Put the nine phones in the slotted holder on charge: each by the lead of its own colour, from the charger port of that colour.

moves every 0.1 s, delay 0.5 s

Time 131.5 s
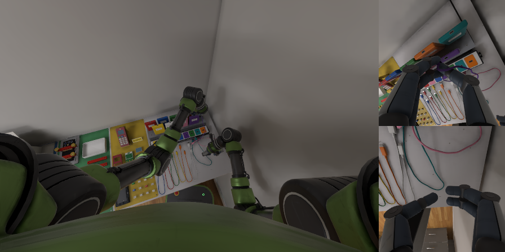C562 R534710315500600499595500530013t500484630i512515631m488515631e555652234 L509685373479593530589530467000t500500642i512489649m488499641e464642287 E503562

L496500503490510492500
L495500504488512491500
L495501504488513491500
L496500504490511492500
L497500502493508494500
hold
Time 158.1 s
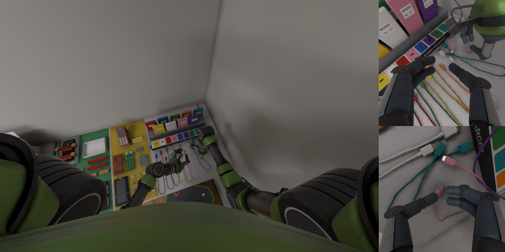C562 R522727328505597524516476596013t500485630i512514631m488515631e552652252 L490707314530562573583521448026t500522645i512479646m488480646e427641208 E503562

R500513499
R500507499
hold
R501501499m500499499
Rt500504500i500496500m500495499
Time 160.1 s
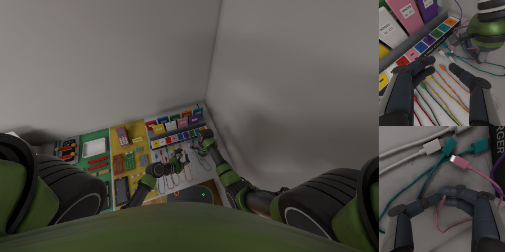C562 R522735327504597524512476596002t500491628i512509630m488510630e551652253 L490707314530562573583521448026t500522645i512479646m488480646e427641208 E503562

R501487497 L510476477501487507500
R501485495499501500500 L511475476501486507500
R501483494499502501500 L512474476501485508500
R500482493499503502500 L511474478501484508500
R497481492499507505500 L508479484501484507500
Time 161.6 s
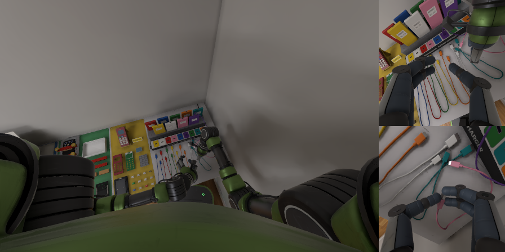C562 R517721322494599516540488591002t500491628i512508630m488510630e554653248 L495693301488564576590540481026t500522645i512479647m488480646e404643239 E503562

R485489494485517511500
R484489494484516511500t500502500
R485490494483515511500
R485490494482515510500
R486490494481514510500
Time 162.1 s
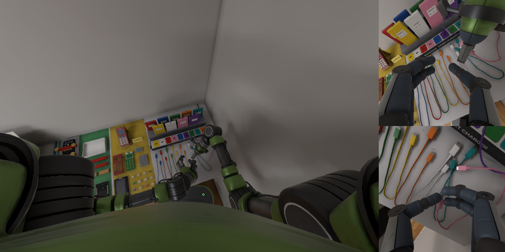C562 R510717319480598504562510578001t500491628i512508630m488509630e554653248 L495694301488564576590540481026t500522645i512479647m488480646e404643239 E503562

R486490494480513510500
R486491495479512510500
R487491495479511509500
R487492495478511508500
R487492495478510508500
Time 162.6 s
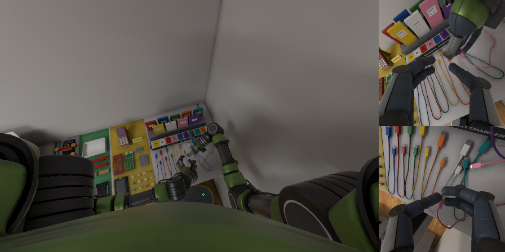C562 R504713317466593487573535558001t500491629i512508630m488509630e553652251 L495694301488564576590540481026t500522645i512479647m488480646e404643239 E503562

R487492495477509508500
R488492495477508508500
R489492495477507507500
R489493495477507506500
R490494496478506506500
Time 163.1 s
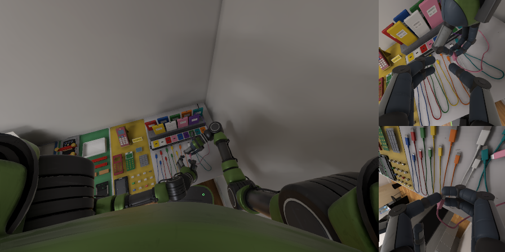C562 R498709315452582468575557534001t500491629i512508630m488510630e553652256 L495694301488564576590540481026t500522645i512479647m488480646e404643238 E503562

R492495497482504505500
R494496497487503503500
R497497498492502502500t500503498i500499500m500497498
hold
hold
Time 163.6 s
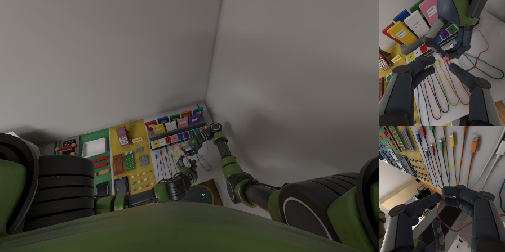C562 R493706313441564451571570507001t500491629i512508630m488510630e552651262 L495694301488564576590540481026t500522645i512479647m488480646e404643238 E503562

R500500498m500497499
hold
hold
hold
hold
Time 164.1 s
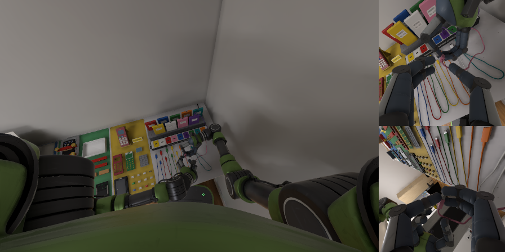C562 R492705312438556445569572496001t500491629i512508630m488510630e552650265 L495694301488564576590540481026t500522645i512479647m488480646e404643238 E503562

hold
L501499498
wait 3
L499503501502498499500
L499507503504496498500
L498513506507494497500
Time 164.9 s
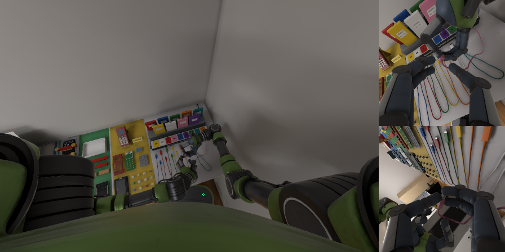C562 R492705312438556445569572496001t500491629i512508630m488510630e552650265 L495694301488564576590540481026t500522645i512479647m488480646e404643239 E503562

L497517508509493496500
L496518509508494496500
L496516509
L498511507
L498508506501499500500
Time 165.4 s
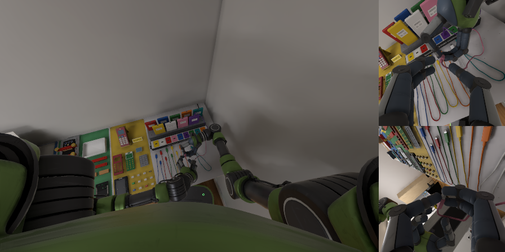C562 R492705312438556445569572496001t500491629i512508630m488510630e552650265 L495695302486562578591539485026t500522645i512479647m488480646e404643239 E503562

hold
hold
hold
Lt500497500i500504500m500504500
Lt500496500i500505500m500505500
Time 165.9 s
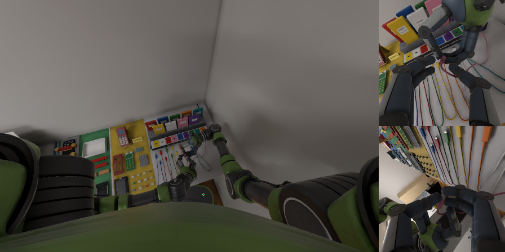C562 R492705312438556445569572496001t500491629i512508630m488510630e552650265 L493701305484557581593537493026t500522645i512479647m488480646e405643239 E503562

Lt500496500
Lt500495500i500505500m500505500
Lt500495500i500505500m500505500
Lt500495500i500505500m500505500
Lt500495500i500505500m500505500
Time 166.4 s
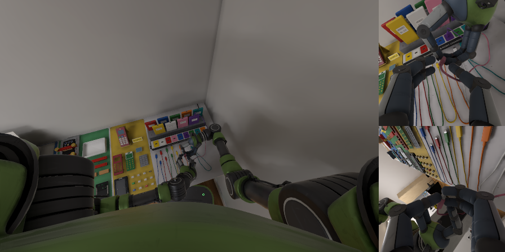C562 R492705312438556445569572496001t500491629i512508630m488509630e551650265 L493701306483557581593537493022t500520645i512481647m488482647e406644239 E503562

Lt500494500i500505500m500505500
Lt500494500i500501500m500505500
Lt500493499i500500499m500505500
Lt500492499i500499499m500505500
Lt500492499m500505500
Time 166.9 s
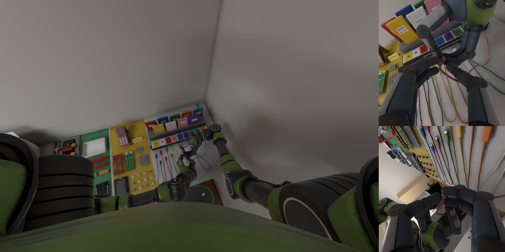C562 R491705312438556445569572496001t500491629i512508630m488509630e551650265 L493701306484557581593537493011t500516646i512488647m488489647e406644239 E503562

Rt500502499m500498499 Lt500492499m500505500
Rt500501500m500499500 Lt500492499m500505500
Rt500499500i500501500m500501500 Lt500491499
Rt500498500i500503500m500503500 Lt500495498m500501499
Rt500497500i500504500m500504500 Lt500486493i500509497m500509496
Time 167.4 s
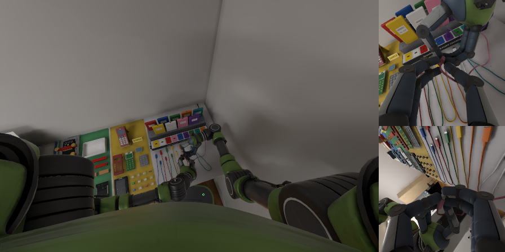C562 R491705312438556445569572496000t500491629i512508630m488509630e551650265 L494701306484557581593537493004t500512647i512487647m488495647e406644239 E503562

Rt500496499i500505500m500506500 Lt500473484i500520492m500519490
Rt500493500i500507500m500508500 Lt500465474i500529485m500529482
Rm500505500 Lt500464471i500530483m500530479
Lt500466472m500528480
Lt500470476m500521485
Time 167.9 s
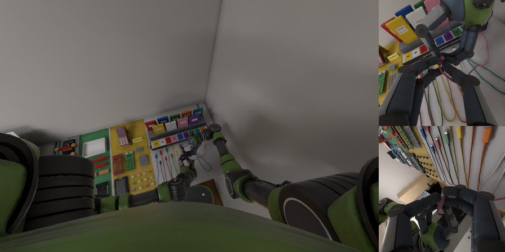C562 R491705312438556445569572496005t500489629i512510630m488511630e551650265 L493701306484557581593537493000t500506646i512487646m488498647e406643239 E503562

R501499500 Lt500472478m500515489
R502498503
R504498507
hold
hold
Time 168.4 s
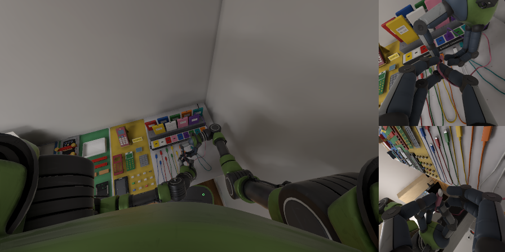C562 R492705312438556445569572496018t500482629i512517630m488517630e551650265 L493701306483557581593537493000t500498641i512487647m488512640e406644239 E503562

R501499501
hold
hold
hold
hold
